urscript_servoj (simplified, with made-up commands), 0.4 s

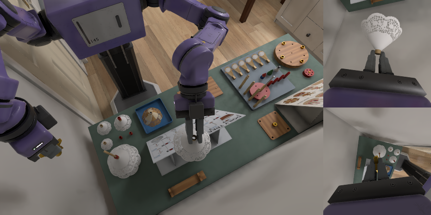R joints 143 -2 15 42 24 -123 -66, 601 -205 588, 9 -18 -98, -88 -47 0, 10. L joints 87 31 120 83 -91 -93 55, 687 116 484, 67 -23 -71, 32 95 0, 15. Torso joints 815. Camera 768 14 973, -38 10 -92, 39 92 -6
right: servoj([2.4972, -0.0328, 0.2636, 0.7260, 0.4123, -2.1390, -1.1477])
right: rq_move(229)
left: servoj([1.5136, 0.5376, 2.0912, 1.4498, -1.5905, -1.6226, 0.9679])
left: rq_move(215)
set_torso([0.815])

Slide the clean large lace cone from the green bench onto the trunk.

right: servoj([2.4922, -0.0336, 0.2642, 0.7122, 0.4191, -2.1519, -1.1425])
right: rq_move(255)
left: servoj([1.5722, 0.3509, 2.0724, 1.4311, -1.5422, -1.6526, 0.9923])
left: rq_move(254)
set_torso([0.813])
